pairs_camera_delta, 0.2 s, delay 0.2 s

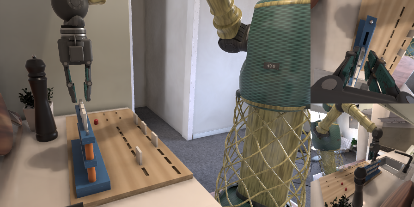R -210 -28 596, 0 95 30, 92 -12 36, 23. Base. Camera 381, 0 -95 -30

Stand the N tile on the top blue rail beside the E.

position x=+38 y=-23 z=+41 | base forward=+0 left=+0 turn_left=+0.0
